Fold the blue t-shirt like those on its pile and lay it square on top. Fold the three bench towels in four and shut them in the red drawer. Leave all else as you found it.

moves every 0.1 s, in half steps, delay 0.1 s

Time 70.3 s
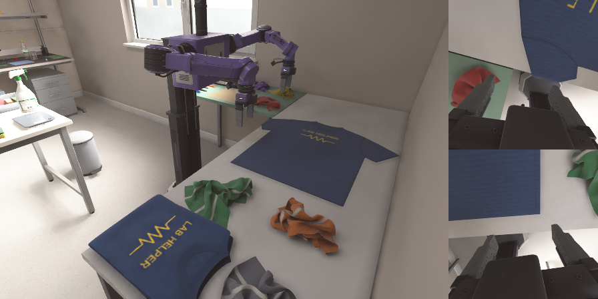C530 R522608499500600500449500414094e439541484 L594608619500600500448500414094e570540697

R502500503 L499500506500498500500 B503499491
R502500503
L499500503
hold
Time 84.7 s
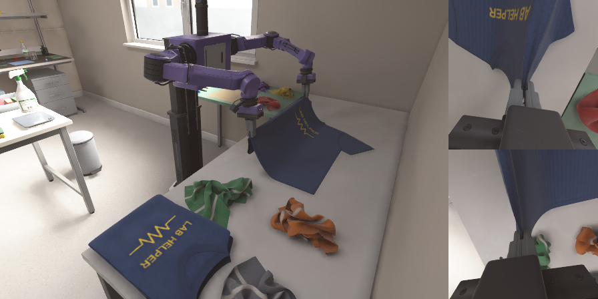C530 R529613483513599491580484443004e438547483 L621613610513599491420516557008e575547690

R486422509492500491500 L488420510492500491500
R486422509494500490500 L486422511494500490500
R485422510494500490500 L486422511495500492500
R483422511494500490500 L484424512495500492500
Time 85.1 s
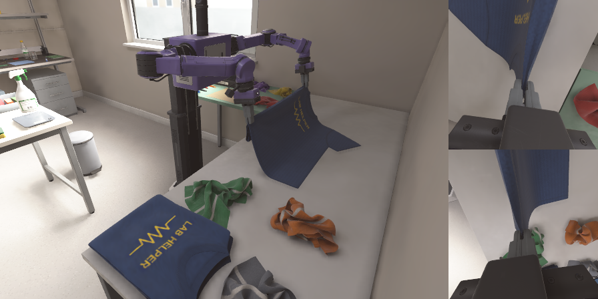C530 R526597485520597486579476444004e432544484 L618597612520597486421524556008e572544696

R481424512493500493500 L481424512495500492500
R478426514493500493500 L479424516495500492500
R477426517493500493500 L476424518495500492500e481498529
R474426519494500490500 L474426519494500490500e481504529
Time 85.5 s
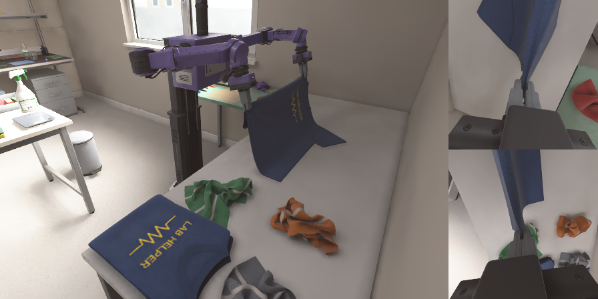C530 R523585487524596483578470445004e427543485 L615585614524595483422530555008e568542701

R472426520494500490500 L472426520494500490500
R471426521494500490500 L472426520494500490500
R469426522493500493500 L471426521495500492500
R469428522493500493500 L469428522495500492500
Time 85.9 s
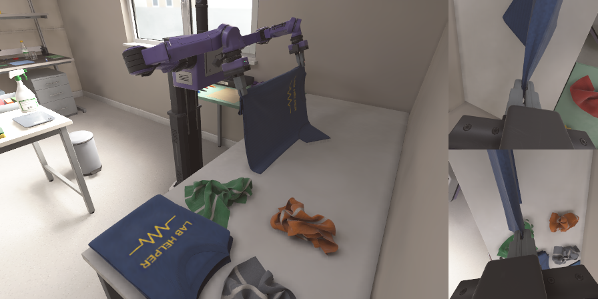C530 R518572490530593479576463446004e422542487 L610572618530593479424537554008e564542706

R469428522493500493500 L470428524495500492500
R469428522494500490500 L468428525493500493500
R467426523494500490500 L467426523493500493500
R469428522494500490500 L469426522492500491500
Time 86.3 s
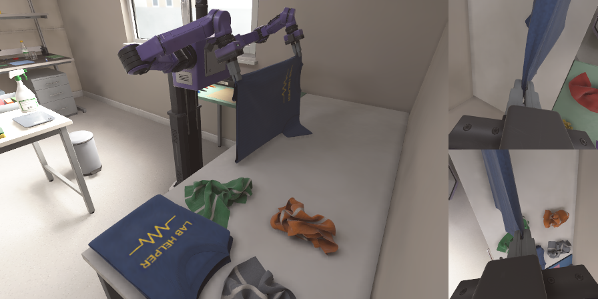C530 R512557495536590475573456448004e418542488 L604557622535590474427544552008e561542710

R469428522493500493500 L469428522495500492500
R471428521493500493500 L469428522495500492500
R469428522493500493500 L469428522495500492500
R469428522495500492500 L469428522495500492500
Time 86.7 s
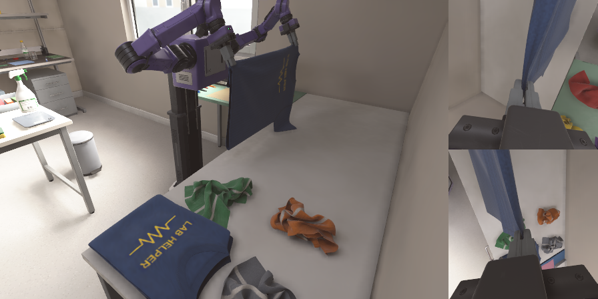C530 R507546498540587471571451450004e417539489 L599546626540587471429549551008e558540712

R467430523495500492500e502486503 L467428523495500492500
R467430523496500493500 L467430523496500493500
R470436519496500493500 L471436521496500493500
R473444517496500493500 L474444519496500493500
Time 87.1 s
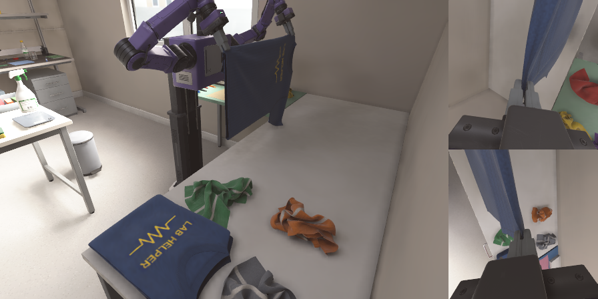C530 R502533502544584469569446451004e417536490 L593533630544584468432554549008e557538712

R478456514 L481456515
R484468512496500498500 L486468511498500497500
R492482505 L493482507
R497492502
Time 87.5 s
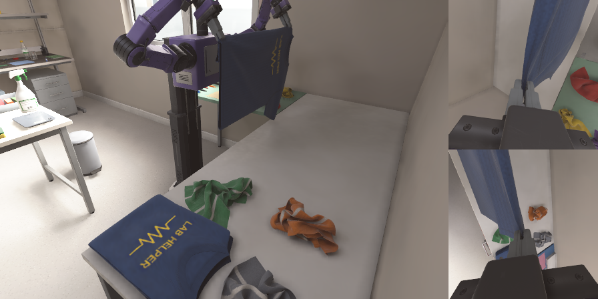C530 R498525505547582467567443453004e417534491 L590525633546582467433557548008e556537712

hold
hold
hold
hold
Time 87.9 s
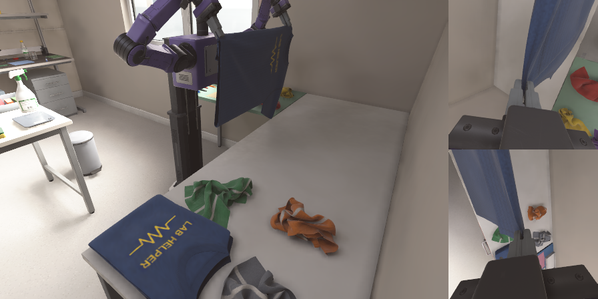C530 R498525505546582467567443453004e417534491 L590525633546582467433557548008e556537712

hold
hold
hold
hold
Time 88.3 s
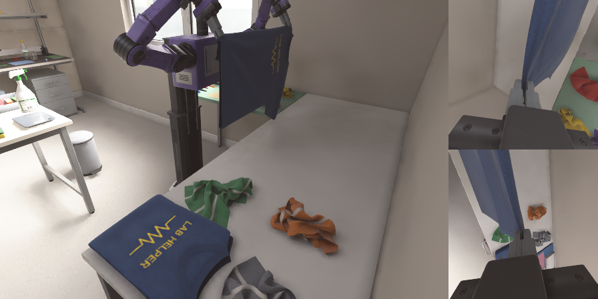C530 R498525505546582467567443453004e417534491 L590525633546582467433557548008e556537712

hold
hold
hold
hold
